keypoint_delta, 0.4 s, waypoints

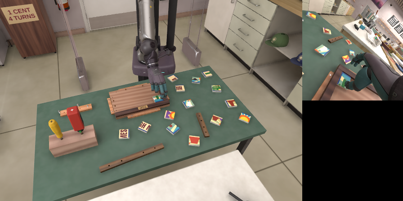R 46 747 765, 5 99 -15, 33 -16 -93, 58, tips 15 10 124, 24 84 125, 6 84 125, -10 40 66, -22 39 60. Base. Camera 1675, 0 73 69, 100 0 0

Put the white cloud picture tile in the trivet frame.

R563486459498501463490486474t500500500i500500500m500500500r500500499l500500500
